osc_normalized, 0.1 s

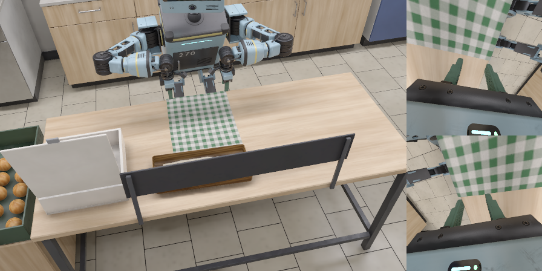R 356 -193 94, -11 1 -99, 99 -4 -11, 48. L 366 107 93, -11 1 -99, -99 3 11, 48. Base. Camera 1953 -320 1386, -69 13 -71, 22 98 -3

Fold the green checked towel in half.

[0.079, -0.019, 0.004, 0.007, -0.026, 0.013, 0.13, 0.091, -0.016, 0.003, 0.004, -0.024, -0.001, 0.12, 0.000, 0.000, 0.000]
